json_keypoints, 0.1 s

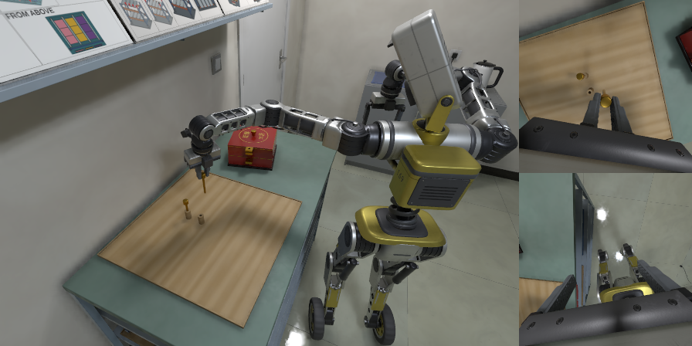R 274 52 1153, 0 0 -100, 0 -100 0, 110. L 15 716 1058, 16 14 -98, 63 -78 -1, 19. Base. Camera -727 479 1664, 78 4 -62, 6 -100 2
{"right": {"points": [274.1, 52.5, 1272.9, 274.2, 117.4, 1152.9, 274.1, -12.6, 1153.0]}, "left": {"points": [-4.0, 700.0, 1175.4, 27.3, 701.2, 1057.9, 3.0, 731.4, 1058.2]}, "base": [0.0, 0.0, 0.000]}

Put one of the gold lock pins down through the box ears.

{"right": {"points": [274.4, 52.2, 1273.1, 274.4, 117.2, 1153.1, 274.4, -12.8, 1153.1]}, "left": {"points": [47.9, 684.9, 1191.4, 78.0, 687.5, 1074.0, 56.7, 714.1, 1074.1]}}
